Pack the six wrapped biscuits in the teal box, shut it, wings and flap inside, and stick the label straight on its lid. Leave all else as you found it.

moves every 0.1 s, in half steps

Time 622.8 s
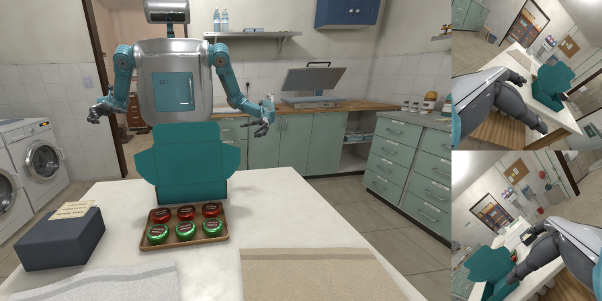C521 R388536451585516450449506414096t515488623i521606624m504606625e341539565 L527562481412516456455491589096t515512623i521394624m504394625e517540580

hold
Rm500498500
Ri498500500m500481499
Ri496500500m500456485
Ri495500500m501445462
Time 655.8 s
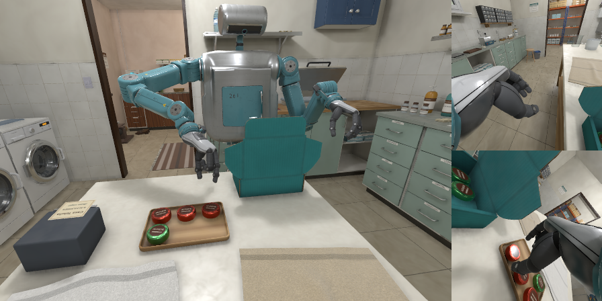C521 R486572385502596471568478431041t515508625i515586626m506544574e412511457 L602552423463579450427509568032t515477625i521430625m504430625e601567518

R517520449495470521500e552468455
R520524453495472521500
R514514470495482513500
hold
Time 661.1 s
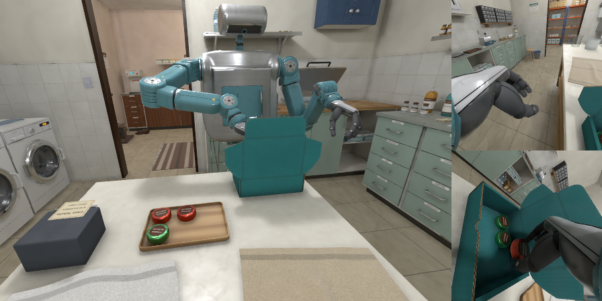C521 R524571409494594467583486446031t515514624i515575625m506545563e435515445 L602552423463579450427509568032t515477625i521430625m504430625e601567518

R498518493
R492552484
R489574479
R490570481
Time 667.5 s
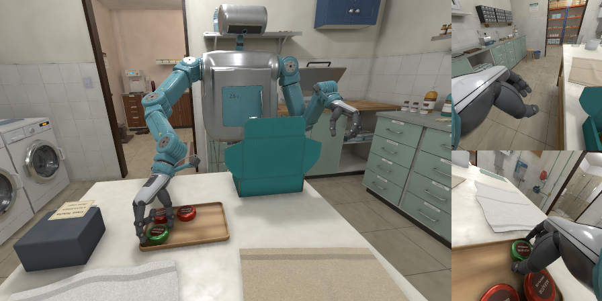C521 R456589351517593466439483422041t515509624i515586626m506543574e434529451 L602552424463578450427509568032t515477625i521430625m504430625e601567518

R500506500
Rt500499500
Rt500504500i500496500
hold
Ri500496500
Rt500504500i500496500
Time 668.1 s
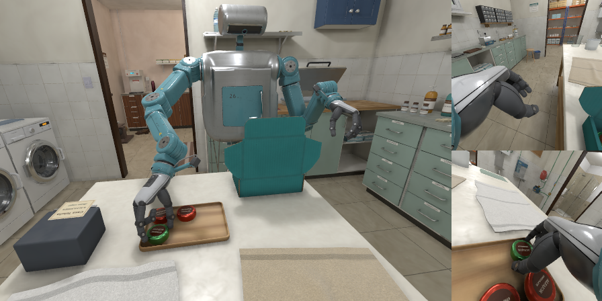C521 R457590351518593467439483422037t516511624i515581626m506543574e434529451 L602552424463578450427508568032t515477625i521430625m504430625e601567518

Ri500495500
Rt499504500i500495500
Rt499504500i500495500
Rt499504500i500499500
Rt500503500i501496499
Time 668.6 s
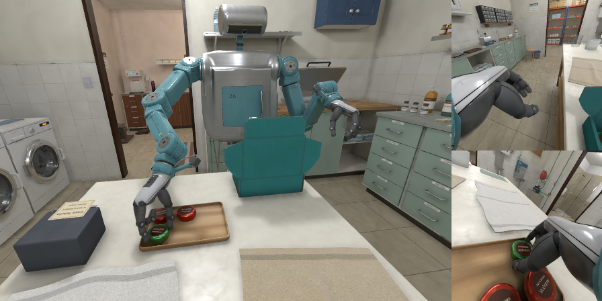C521 R457590351518593467439483422033t516512624i515577626m506543574e434529451 L602552423463578450427509568032t515477625i521430625m504430625e601567518

Rt500508500i501492499m500500498
Rt500512499i501488498m500500497
Rm500500497
R498484500t500514498i501488498m500500497
R500446500m500500497
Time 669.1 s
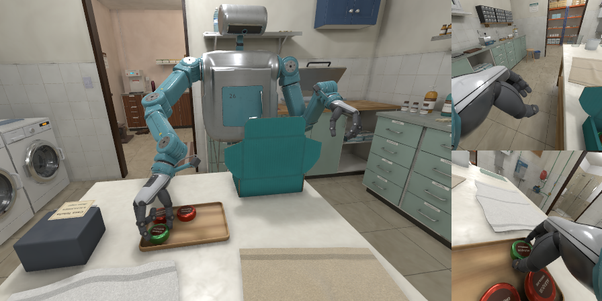C521 R457589351517593467439483422030t516514624i515575625m506543571e434529451 L602552423463579450427508568032t515477625i521430625m504430625e601567518

R509422513498494500500i501488498m500500497e453466505
R527428542500482500500m500500497
R541452566500472500500
R552474581500464500500m500500497
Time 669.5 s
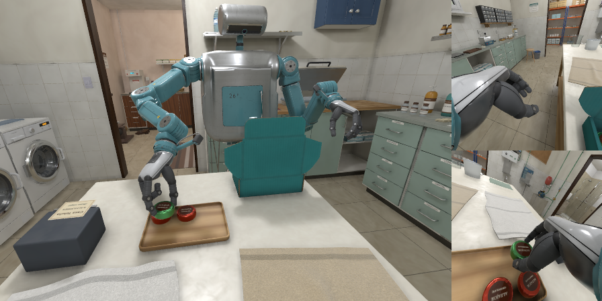C521 R462575359521592468448482416030t516514624i515575625m506544567e422523454 L602552423463578450427508568032t515477625i521430625m504430625e601567518

R556490588500460500500
R560494591502458500500m500500497
R560494589502458500500e458486527
R560494589502458500500
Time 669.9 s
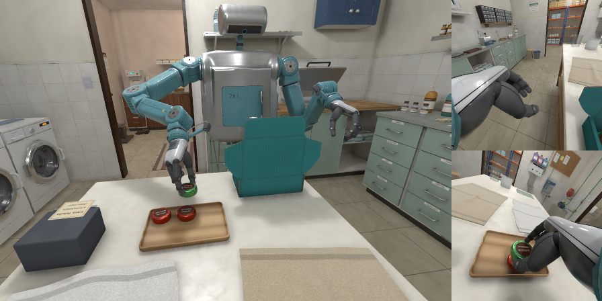C521 R474573377528593475474482405030t516514624i515575625m506544564e412522461 L602552423463578450427508568032t515477625i521430625m504430625e601567518

R560494589502458499500m500501499
R562496592502458499500
R562494590500458498500
R563494588500458500500
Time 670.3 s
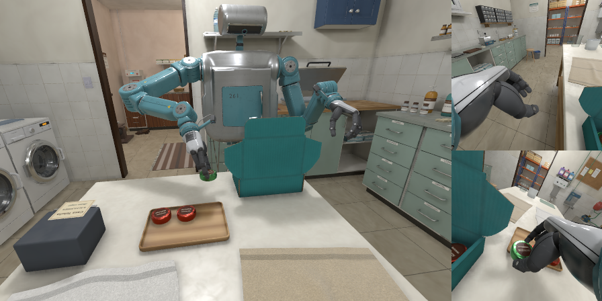C521 R487572396535592484503482402030t516514624i515575625m506544563e407521465 L602552423463578450427508568032t515477625i521430625m504430625e601567518

R565496580502460500500e496492499
R571496569502460500500e509494488
R581496555500458498500e522498477
R588498543500458498500e537500466
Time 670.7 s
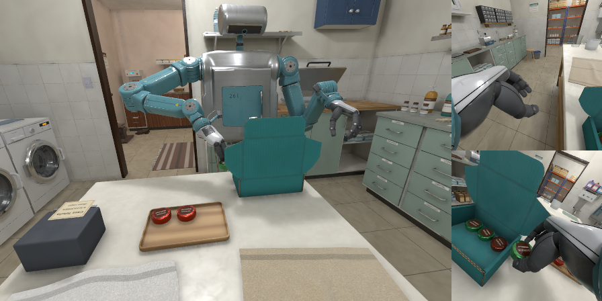C521 R502571411538593495531482407030t516514624i515575625m506544563e409520463 L602552423463578450427509568032t515477625i521430625m504430625e601567518

R596500528500460500500
R601500515500460500500
R607502510502460500500
R608502506500460500500
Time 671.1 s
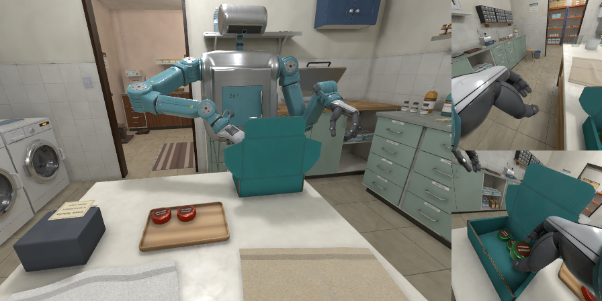C521 R523571416537593507557483420030t516514624i515575625m506544563e422520453 L602552423463579450427509568032t515477625i521430625m504430625e601567518

R608502506500460500500e592472445
R608502506500460498500e601462449
R585500505500470498500
R543498502500486500500
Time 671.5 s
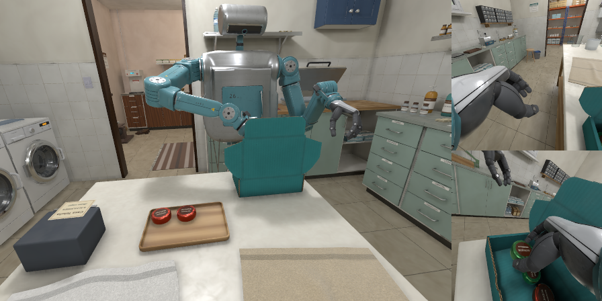C521 R544571417534592516576483438030t516514624i515575625m506544563e441514443 L602552423463579450427509568032t515477625i521430625m504430625e601567518

R508500500500496500500
R498500500
hold
hold
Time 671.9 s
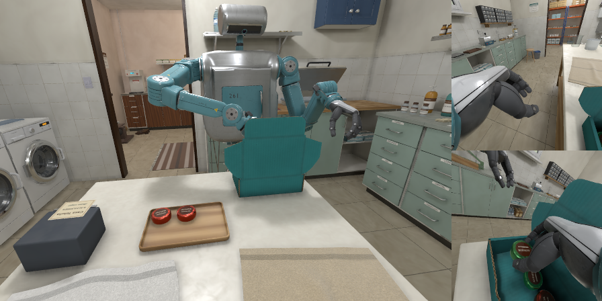C521 R545572417534592517578483439030t516514624i515575625m506544563e443513442 L602552423463579450427508568032t515477625i521430625m504430625e601567518

hold
R504534509
R510568517
R512576519
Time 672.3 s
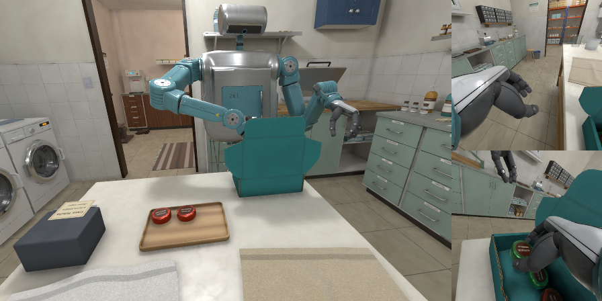C521 R547578419534592517578483439030t516514624i515575625m506544563e444518443 L602552423463579450427508568032t515477625i521430625m504430625e601567518

R507562512
R506548508
R503538505
R501522502
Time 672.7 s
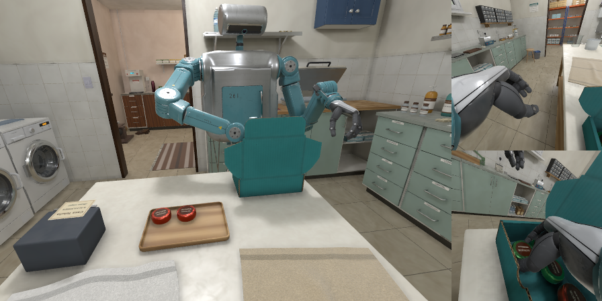C521 R548589421534592517577483439030t516514624i515575625m506544563e447525446 L602552423463579450427508568032t515477625i521430625m504430625e601567518

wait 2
R500502500t500509499i501491499
Rt500503500i500497500
Rt500499500i500501500
Rt500498500i500501500
Rt500498500i500501500
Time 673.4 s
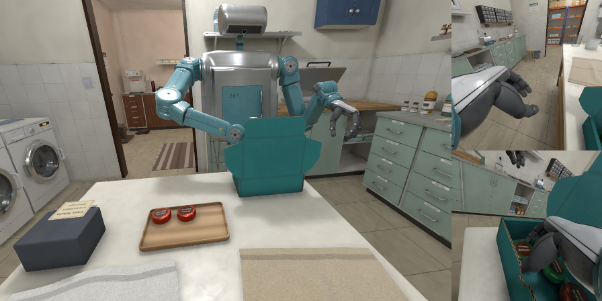C521 R548590421534592517577483439033t516513624i515578626m506544563e447526446 L602552423463579450427508568032t515477625i521430625m504430625e601567518

Rt500497500i500501500
Rt499493500i500506500m500500502
Rt499491500i501509500m500499506
Rt499491500i501507500
Rt498492500i500502500m500500506
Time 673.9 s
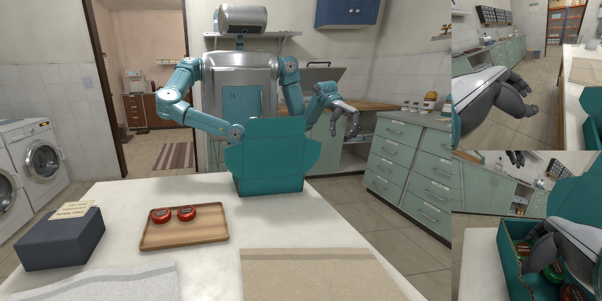C521 R548590421534592517577483439041t516508624i515586626m506543568e447526446 L602552423463578450427508568032t515477625i521430625m504430625e601567518

R498498500t498493500m500500506
R493470496
R486438490m500500503e476460488
R473414483500506500500t500503500e461450490
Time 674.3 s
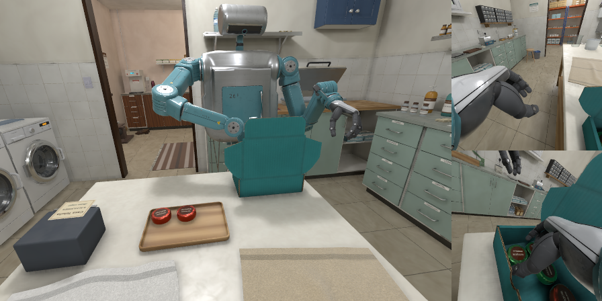C521 R546581420534593517577483439047t514502624i515585626m506543574e445522445 L602552423463578450427508568032t515477625i521430625m504430625e601567518

R455418481500514500500t500505500e445456499
R432444483500524500500
R416476491500534500500
R409492494500540500500t500502500
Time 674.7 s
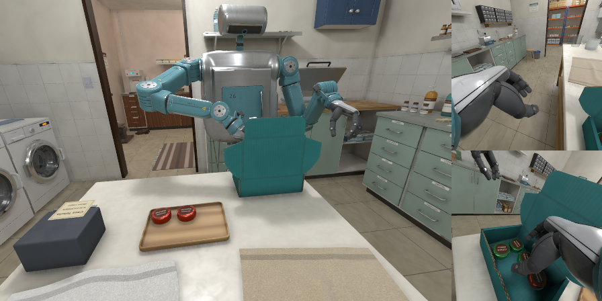C521 R531572417537593509564483425042t514507624i515585626m506544574e431518448 L602552423463578450427508568032t515477625i521430625m504430625e601567518

R409496494500540500500t501501500
R409498494500540500500
R409498494500540500500
R412498490500540500500e444500544
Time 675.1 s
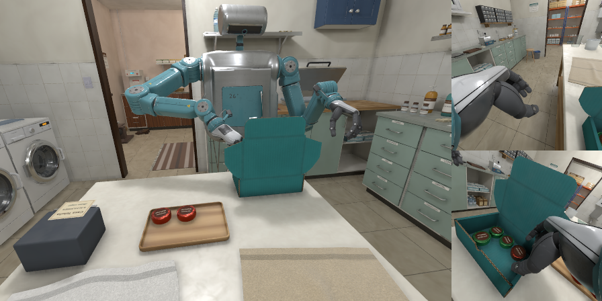C521 R512571415538592498539482410041t515508624i515585626m506544574e416523458 L602552423463578450427508568032t515477625i521430625m504430625e601567518

R413500484500540500500
R418502475500540500500
R421504468502540500500
R426506459502538500500
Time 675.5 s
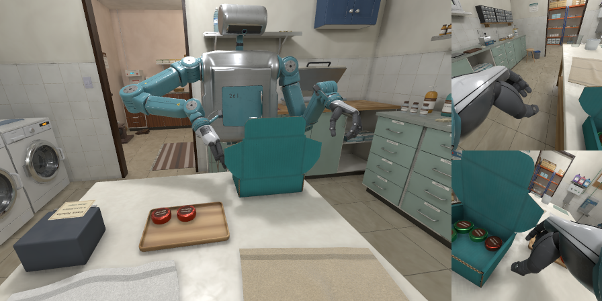C521 R495571409537592488511483402041t515508624i515585626m506544574e407522466 L602552423463578450427508568032t515477625i521430625m504430625e601567518

R430508450500538502500
R434508444500540502500e498498501
R435508440500542500500
R435508438500540500500
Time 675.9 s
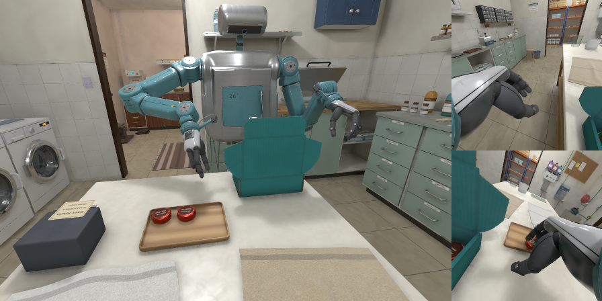C521 R480573397532592478483483403041t515508624i515585626m506544574e406522467 L602552423463579450427508568032t515477625i521430625m504430625e601567518

R435510440500540502500
R436510441500540502500
R436508441500540500500
R435508438500540500500
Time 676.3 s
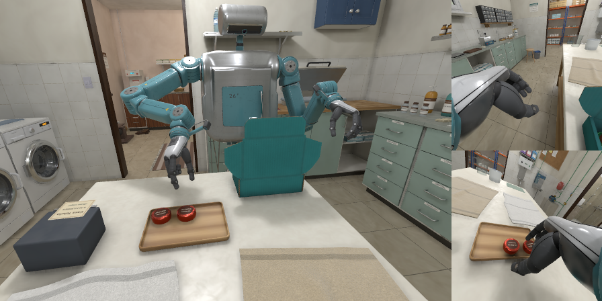C521 R466575384524593471456484412041t515508624i515585626m506544574e408524466 L602552423463579450427509568032t515477625i521430625m504430625e601567518

R435508438500540502500e522502479
R435508438498540501500e527502476
R440508444498538501500
R461504466500524500500
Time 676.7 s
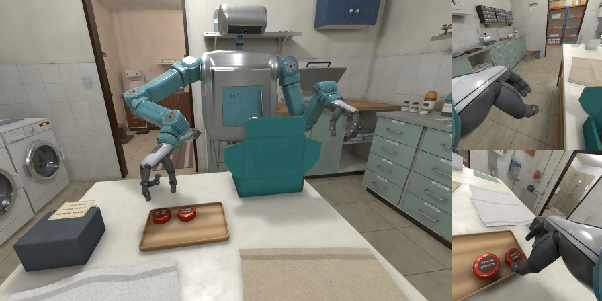C521 R453576372515593465434483427041t515508624i515585626m506544574e413525461 L602552423463579450427509568032t515477625i521430625m504430625e601567518

R486502488
hold
hold
hold
R501518496
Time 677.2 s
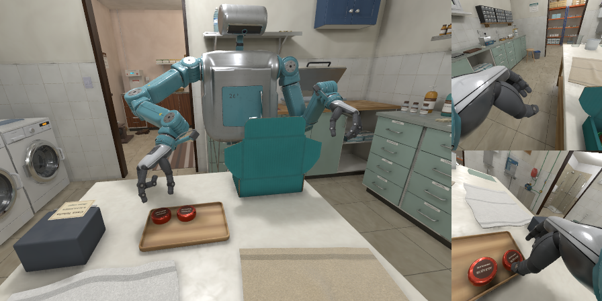C521 R453576371514593465433483428041t515508624i515585626m506544574e414525461 L602552423463579450427508568032t515477625i521430625m504430625e601567518

R504536493
R504546493
R504544493
R504544493
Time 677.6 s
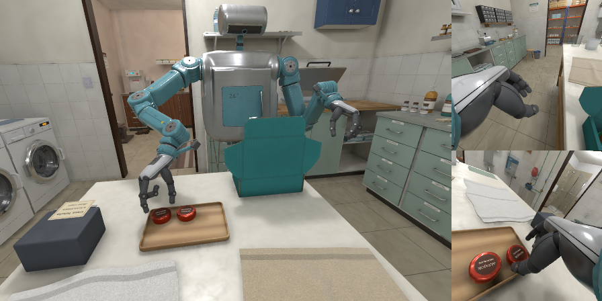C521 R453585370514593465433483428041t515508624i515585626m506544574e418529460 L602552423463579450427508568032t515477625i521430625m504430625e601567518

R504542493
R501526494
hold
R500506502
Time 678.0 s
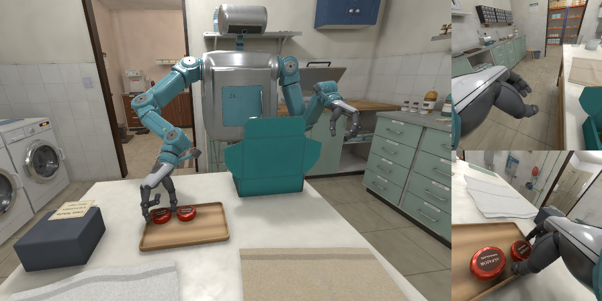C521 R454590369515593465433483428041t516508624i515585626m506544574e420531460 L602552424463578450427509568032t515477625i521430625m504430625e601567518

hold
Rt499500500
Rt499505500i500496500
hold
Ri500496500
